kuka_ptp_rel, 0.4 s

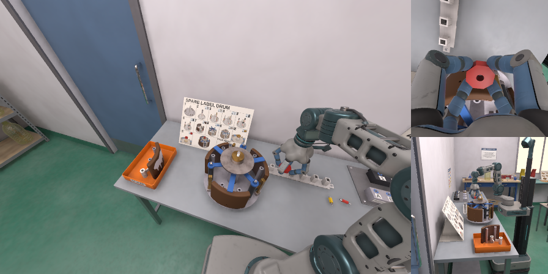R joints 56 -74 2 112 0 66 -130, 459 -43 195, 1 0 -100, -83 55 -1, 38, tips 0 -28 156, 29 0 157, 0 30 157, -28 0 157. Torso joints 586. Base. Camera 18 186 740, 68 20 -71, 28 -96 0

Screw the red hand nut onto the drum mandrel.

PTP_REL {A1 -8.36, A2 -2.63, A3 -3.61, A4 -7.99, A5 -0.92, A6 11.23, A7 -4.18}
GRIP(23.7)
